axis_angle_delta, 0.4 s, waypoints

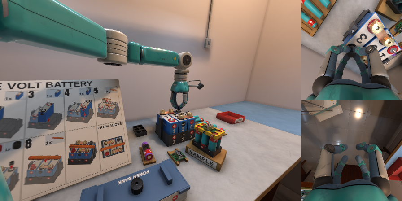R 350 -378 285, 0 0 -100, 46 -89 0, 31, tips 0 -22 123, 22 0 123, 0 22 123, -23 0 123. L 605 261 127, 0 -1 -100, -50 -87 0, 12, tips 0 12 121, 13 0 121, 0 -13 121, -13 0 121. Base. Head 40 14. Camera 149 60 281, 74 62 -25, 64 -77 0

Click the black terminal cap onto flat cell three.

right position: 0.0 0.0 0.0; gripper: 3.1; thumb: 0.0 0.0 0.0; index: 0.0 0.0 0.0; middle: 0.0 0.0 0.0; ring: 0.0 0.0 0.0
left position: 0.0 -0.1 -0.7; rotation: 0.30 -0.93 0.21 0.1; gripper: 0.0; thumb: 0.0 -2.9 -2.5; index: -4.0 0.0 -4.3; middle: 0.0 4.0 -4.3; ring: 4.0 0.0 -4.0
base: 0.1 0.0 0.0
